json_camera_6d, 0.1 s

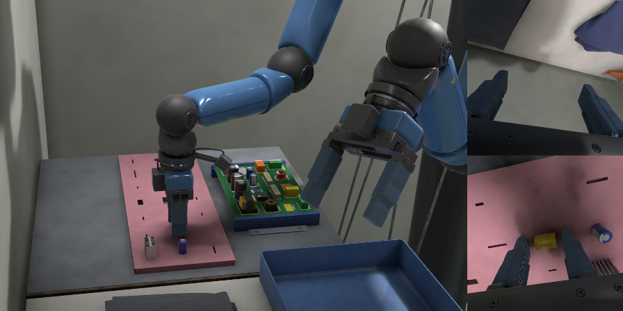R -109 130 1328, -3 91 41, 20 41 -89, 44. L 131 58 825, -46 87 -19, 61 15 -78, 94. Base. Camera 700, 3 -91 -41
{"right": {"position": [-0.109, 0.130, 1.328], "rotation": [0.979, -0.058, 0.196, 0.202, 0.406, -0.891], "gripper": 0.044}, "left": {"position": [0.131, 0.058, 0.825], "rotation": [0.652, 0.469, 0.596, 0.607, 0.149, -0.781], "gripper": 0.094}, "base": [0.000, 0.000, 0.000]}

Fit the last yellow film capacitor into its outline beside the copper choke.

{"right": {"position": [-0.109, 0.135, 1.330], "rotation": [0.979, -0.050, 0.199, 0.202, 0.408, -0.890], "gripper": 0.023}, "left": {"position": [0.131, 0.058, 0.825], "rotation": [0.651, 0.469, 0.597, 0.607, 0.151, -0.780], "gripper": 0.094}, "base": [0.000, 0.000, 0.000]}
